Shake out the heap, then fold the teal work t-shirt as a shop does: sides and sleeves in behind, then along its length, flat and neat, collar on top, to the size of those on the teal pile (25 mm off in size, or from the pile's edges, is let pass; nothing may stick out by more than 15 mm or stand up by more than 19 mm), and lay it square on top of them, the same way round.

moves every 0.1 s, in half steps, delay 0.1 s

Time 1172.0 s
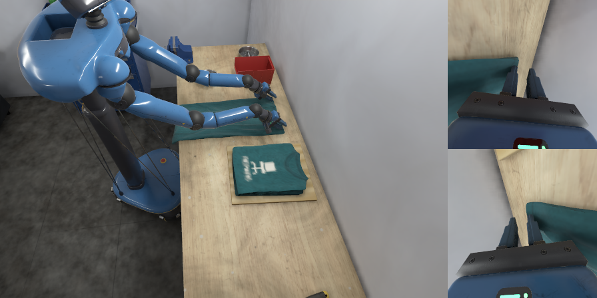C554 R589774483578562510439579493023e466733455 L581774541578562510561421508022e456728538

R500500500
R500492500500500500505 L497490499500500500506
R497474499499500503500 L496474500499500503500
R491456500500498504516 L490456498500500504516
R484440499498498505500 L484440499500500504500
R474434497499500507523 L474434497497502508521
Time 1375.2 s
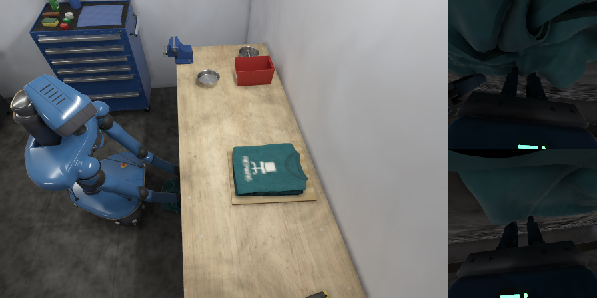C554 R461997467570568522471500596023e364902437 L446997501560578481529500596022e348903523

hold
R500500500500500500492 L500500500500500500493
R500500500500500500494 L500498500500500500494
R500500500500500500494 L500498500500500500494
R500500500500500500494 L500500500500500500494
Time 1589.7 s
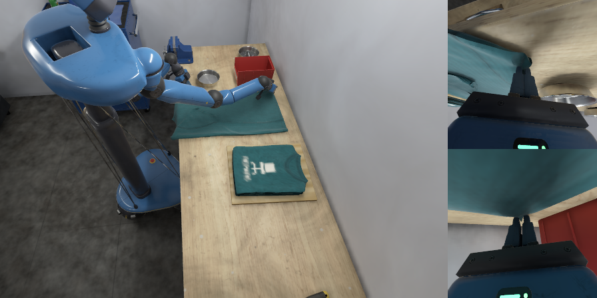C554 R583778566542570558419501558009e489734494 L451779559545588487527500596005e364771541

L499502494
hold
hold
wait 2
R502500499498500501500 L502496499
R502496499498502501500 L503490496497498499500
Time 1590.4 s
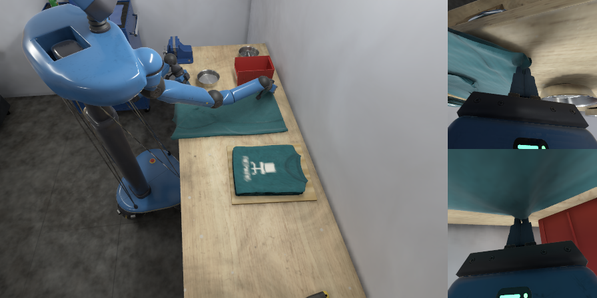C554 R583778566541570558419500558004e489734493 L451779558545588487527500596005e363772541

R503488496498504501500 L505480496496496495500
R505480496498504501500 L505472496496494495500
R504478494498504501500 L502470495496492495500
R505478496498506501500 L502472495496494495500
R503484496 L502478495496496495500
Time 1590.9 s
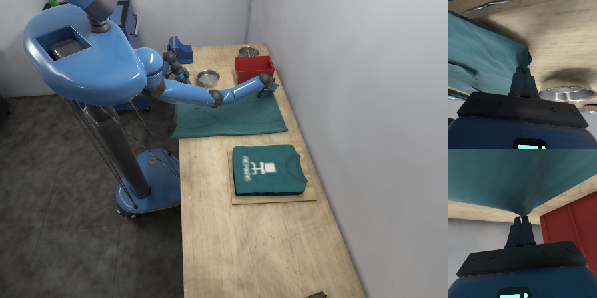C554 R584775565542571556420500561004e489734494 L452773557548586487523502597004e365771541

R502488499498502501500 L501484497498496496500
R502494499 L502492499499498498500
hold
hold
hold
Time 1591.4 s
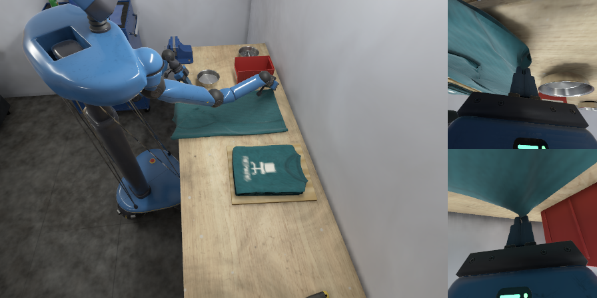C554 R584772565543572554422500562004e489733494 L452770556551585486520504598004e365771542

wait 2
R498492496500502500500 L499492494499496498500
R498484492500504500500 L501482484496494497500
R500476487501506497500 L503474474496492495500
R502470481501508497500 L503470470495490494500
R502472477500510500500 L503470465492490493500
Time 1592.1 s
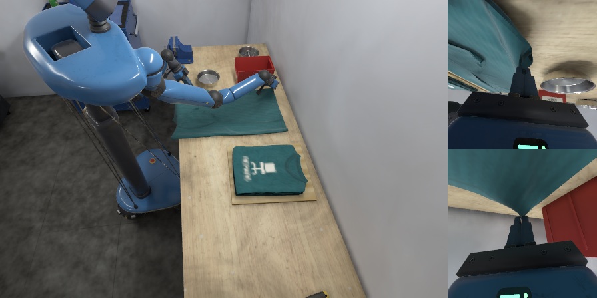C554 R584768563546572553424501565004e488735493 L452765552554583487515506599004e366771541

R504472476499512503500 L504470462492490493500
R503476474497512504500 L506470462492490493500
R505478469496514502500 L506472462492490493500
R505482464497514504500 L505478460491490495500
R502484463499514503500 L505484455489490496500
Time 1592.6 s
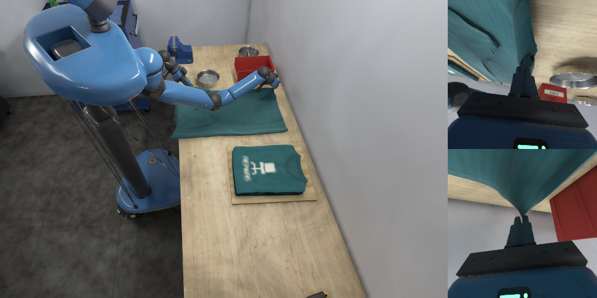C554 R585762555550574546432500574004e487737492 L454758542560579486506513599004e366771539

R504486462498516501500 L505486455490492498500
R506488462498518501500 L505488455488492499500
R505492460497518504500 L507494454487492502500
R503500461497516504500 L506500453489492505500
R504506462499514503500 L506508453488492508500
